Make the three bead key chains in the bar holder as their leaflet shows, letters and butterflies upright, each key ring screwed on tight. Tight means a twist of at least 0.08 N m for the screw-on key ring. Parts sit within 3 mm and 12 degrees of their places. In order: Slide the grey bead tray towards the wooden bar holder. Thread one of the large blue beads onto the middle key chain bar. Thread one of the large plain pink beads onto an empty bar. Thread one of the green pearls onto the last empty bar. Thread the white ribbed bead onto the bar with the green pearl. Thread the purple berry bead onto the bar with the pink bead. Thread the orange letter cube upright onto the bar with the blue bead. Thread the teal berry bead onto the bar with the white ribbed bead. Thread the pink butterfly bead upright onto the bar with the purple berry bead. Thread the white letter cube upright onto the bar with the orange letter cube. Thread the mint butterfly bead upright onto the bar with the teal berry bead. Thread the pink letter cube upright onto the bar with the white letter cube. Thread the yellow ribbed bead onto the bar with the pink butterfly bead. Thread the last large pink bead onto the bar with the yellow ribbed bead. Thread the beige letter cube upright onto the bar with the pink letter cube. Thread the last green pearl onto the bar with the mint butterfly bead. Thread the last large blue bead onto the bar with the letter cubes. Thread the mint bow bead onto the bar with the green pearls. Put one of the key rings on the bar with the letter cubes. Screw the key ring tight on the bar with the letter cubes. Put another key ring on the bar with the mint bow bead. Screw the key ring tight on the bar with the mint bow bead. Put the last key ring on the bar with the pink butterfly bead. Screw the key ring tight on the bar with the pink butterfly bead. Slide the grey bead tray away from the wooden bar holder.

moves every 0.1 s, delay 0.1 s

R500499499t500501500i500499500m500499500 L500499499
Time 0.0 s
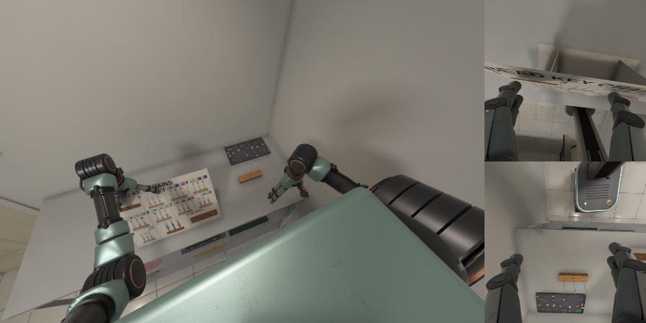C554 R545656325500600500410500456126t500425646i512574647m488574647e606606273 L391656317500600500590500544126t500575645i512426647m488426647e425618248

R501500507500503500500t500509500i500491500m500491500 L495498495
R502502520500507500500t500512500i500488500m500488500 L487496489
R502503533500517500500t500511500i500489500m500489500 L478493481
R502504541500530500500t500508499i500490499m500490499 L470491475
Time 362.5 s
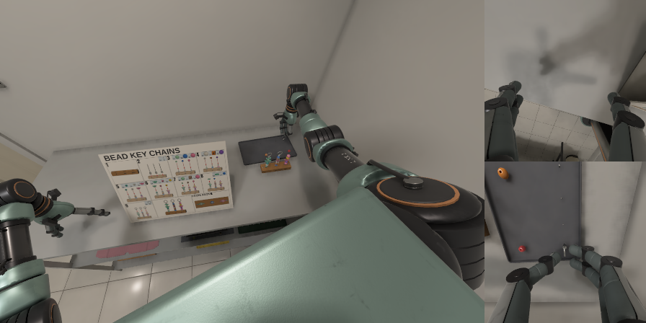C554 R558654411500600500480500598012t500485646i512514647m488514646e560589331 L353651292500600500590500544126t500575645i512426647m488426647e394610226

R501517499
R500518499
R500513499
R501506499
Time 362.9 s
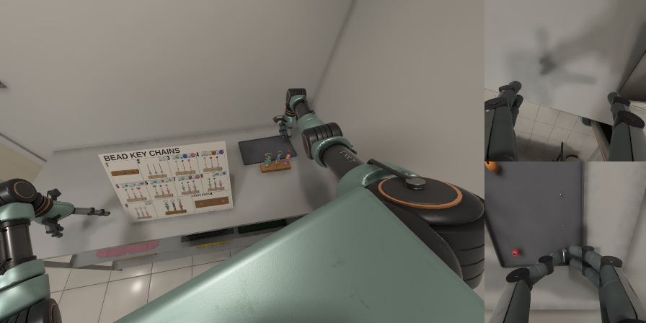C554 R558660411500600500480501598012t500485646i512514647m488514646e558587333 L353651292500600500590500544126t500575645i512426647m488426647e394610226

R501501498
hold
hold
hold
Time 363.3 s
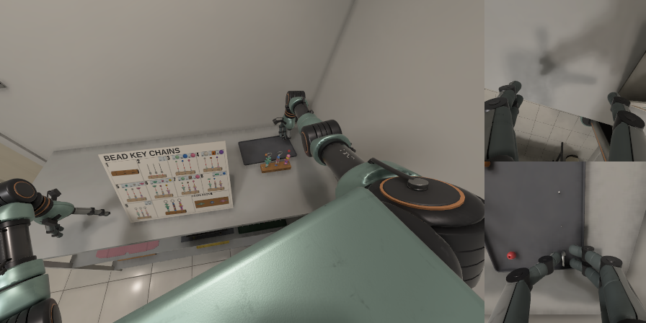C554 R558662411500600500480500598012t500485646i512514647m488514646e557585333 L353651292500600500590500544126t500575645i512426647m488426647e394610226

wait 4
Rt500506500i500495500m500496501
hold
Rt500506500i500495500m500495500
Rt500506500i500494500m500494500
Ri500495500m500494500
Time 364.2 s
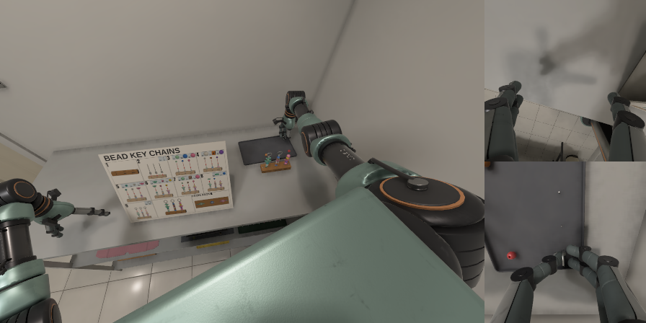C554 R558662411500600500480500598002t500491646i512510647m488511647e557585333 L353651292500600500590500544126t500575645i512426647m488426647e394610226

Rt500502499i500499499m500499499
R500498497t500505498i500496498m500496498
R500497497t500507497i500494498m500495498
R500494498t500507497i500494498
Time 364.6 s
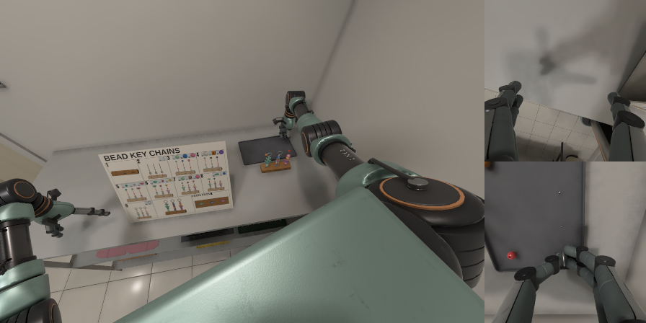C554 R558662411500600500480500598000t500495645i512506646m488507646e558586333 L353651292500600500590500544126t500575645i512426647m488426647e394610226

R500489499m500495498
R500486498
R500484498
R500487498
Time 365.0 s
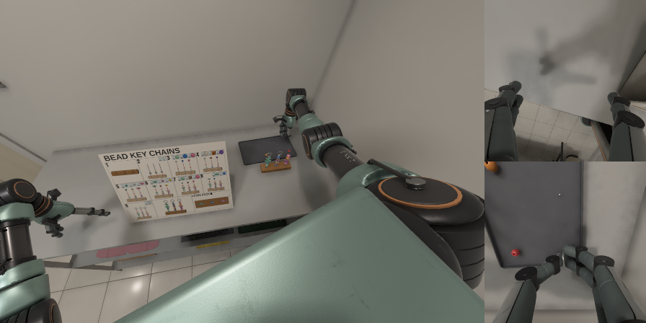C554 R558658411500600500480500598000t500495645i512505646m488506646e559587332 L353651292500600500590500544126t500575645i512426647m488426647e394610226

hold
R500498498
hold
hold
R500493489501492500500t500508496i500494497m500494497
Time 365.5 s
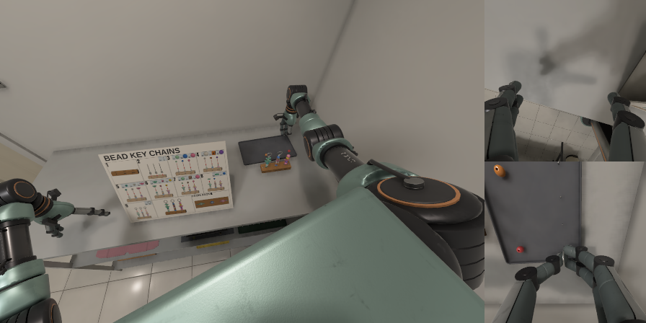C554 R558655411500600500480500598000t500495645i512505646m488506646e560588331 L353651292500600500590500544126t500575645i512426647m488426647e394610226

R498487479501484500500i500493497
R498486474500474500500m500494498
R498486476499464500500
R498487478499458500500
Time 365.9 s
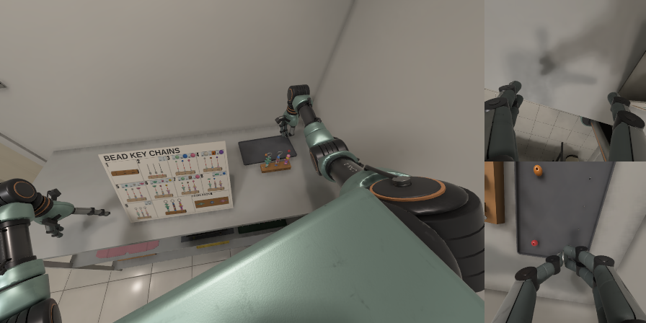C554 R557651403500600501452499588000t500495645i512505646m488506646e566597325 L353651292500600500590500544126t500575645i512426647m488426647e394610226

R499488480500457500500
R499489480500458500500
R499489480499458500500
R498488480499458500500
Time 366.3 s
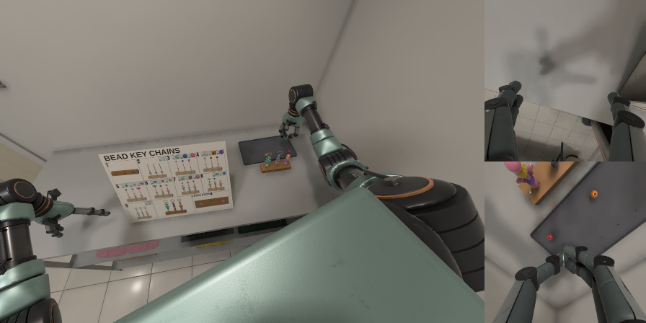C554 R556646394500600501409500541000t500495645i512505646m488505646e573602318 L353651292500600500590500544126t500575645i512426647m488426647e394610226

R498488480499458500500
R498489480499458500500
R498489481500458500500
R499489480500457500500
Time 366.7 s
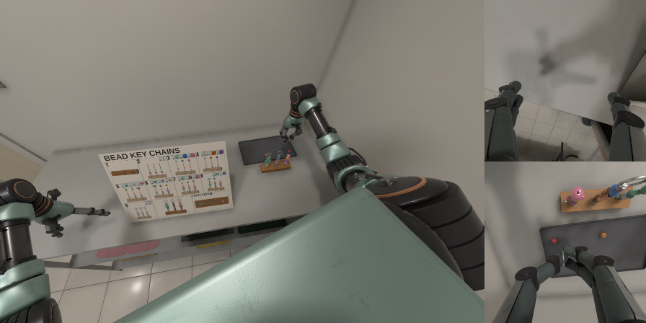C554 R555641386500600501403501478000t500495645i512505646m488505646e579603314 L353651292500600500590500544126t500575645i512426647m488426647e394610226

R499490480499458500500
R499490480499457500500
R498490479500457500500
R498490479500457500500
